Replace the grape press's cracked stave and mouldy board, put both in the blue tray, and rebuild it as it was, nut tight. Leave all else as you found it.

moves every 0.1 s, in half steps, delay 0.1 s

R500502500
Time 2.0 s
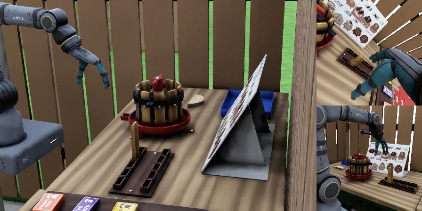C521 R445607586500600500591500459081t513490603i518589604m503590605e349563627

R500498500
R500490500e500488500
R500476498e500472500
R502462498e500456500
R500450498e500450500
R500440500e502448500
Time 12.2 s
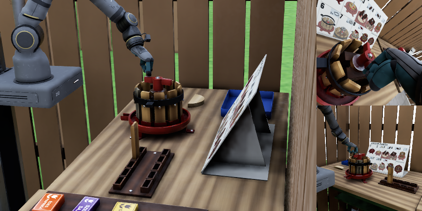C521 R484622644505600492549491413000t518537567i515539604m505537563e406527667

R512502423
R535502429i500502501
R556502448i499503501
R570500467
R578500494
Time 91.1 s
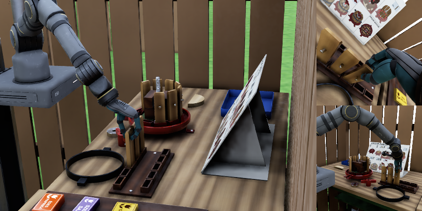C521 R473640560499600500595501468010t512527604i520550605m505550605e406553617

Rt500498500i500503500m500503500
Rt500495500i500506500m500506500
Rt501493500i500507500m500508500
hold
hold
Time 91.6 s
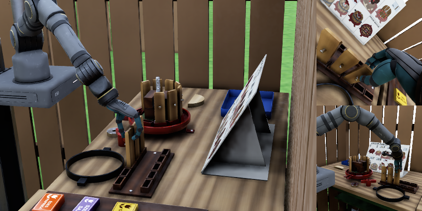C521 R473640560499600500595501468025t512521604i520558605m505558605e406553617

Ri500502500
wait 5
R500498500
R500478500
R500452500500502500500
R502424504500506500500
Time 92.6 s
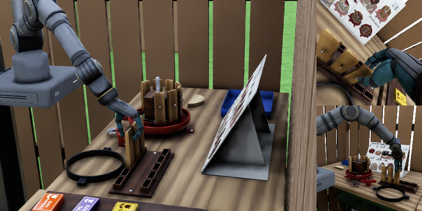C521 R473637560499600500595501468028t513519604i520560605m505560605e405551619

R507404512500514500500
R516398533498522502500
R526402558498530502500
R532422588500532504500
R533444608500532504500
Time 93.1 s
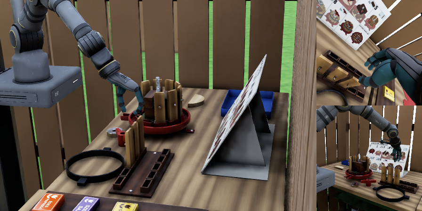C521 R476617567498600499589501455028t513519604i520560605m505560605e407537634

R532464620500528504500
R531476626500524504500
R527486628502520502500
R525492631502516502500
R521496631502514502500
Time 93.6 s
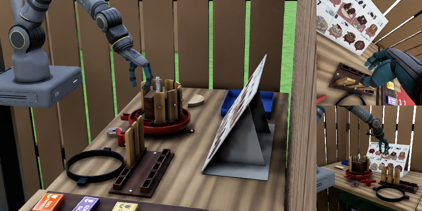C521 R482610593496600500579504439028t513519604i520560605m505560605e407529655

R517498633502512502500
R513500635502512500500
R509504636500512500500
R507508634500512498500
R503512634500512498500
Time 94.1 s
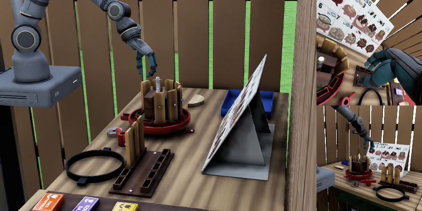C521 R485609623496600501573504431028t513519604i520560605m505560605e403526670

R495522633500512496500
R490536625500514496500
R487560603498516496500
R489578575498516496500e519530577
R491582543498512496500
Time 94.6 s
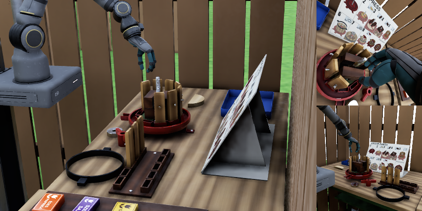C521 R484617649499600500565501424028t513519604i520560605m505560605e402528684

R495574516500508498500
R498562502
R500554498
R500536500
hold
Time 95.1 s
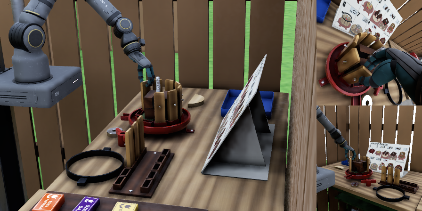C521 R483631653500600500562500421028t513519604i520560605m505560605e409535692

hold
hold
Rt500503500i500498500m500497500
Rt500508500i500493500m500492500
Rt500504500i500496500m500496500
Rt501511497i499496499m500496498
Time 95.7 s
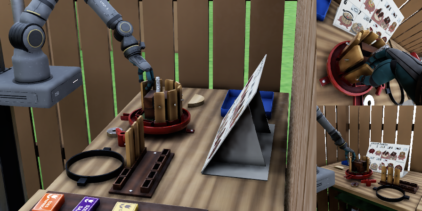C521 R483632653500600500562500421018t513524604i520555605m505554605e409535692

Rt500501500i500499500m500498500
Rt500502501i500497501m500496501
Rm500497501
Rt500502500i500495500m500497500
Rt501513496i499493498m500493497
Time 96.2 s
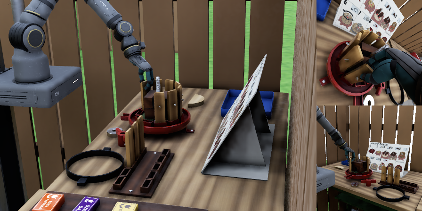C521 R483632653500600500562500421011t513527605i520551606m505551605e409535692

Rt502524490i498488495m499488494
Rt503525489i498488495m499488494
Rt502522491i498490496
Rt502520492i498491497m500490496
Rt502518493i498492497m500491496
Rt502515494i499493498m500493497
Rt501513495i499495498m500494497
R500498500t501511496
R500478500t501509497i499496498m500495498
R500452498500498500500
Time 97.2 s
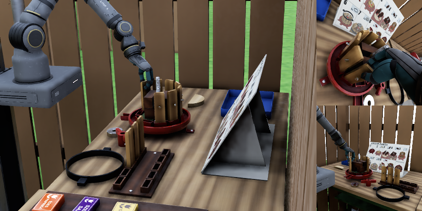C521 R483631653500600500562500421007t513530604i520550605m505549605e408534692

R496424494500492502500t501512496i499495498m500494497
R491410489502484506500t501514495i499493498m500492497
R480424469503478510500t501516494m500492496
R468450448503476514500i499492498
R466488416501476516500
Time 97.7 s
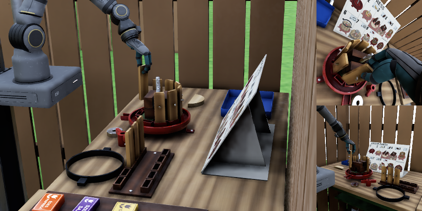C521 R480615649495600501570504429007t513530604i520550605m505549605e397525679

R473512392499480514500t501515495i499494498m499493497
R491524372499484512500t501513495
R511522367499486508500t501512496i499495498m500494497
R531516368498486504500t501511497i499496499m500495498
R543512369498486502500t501510497
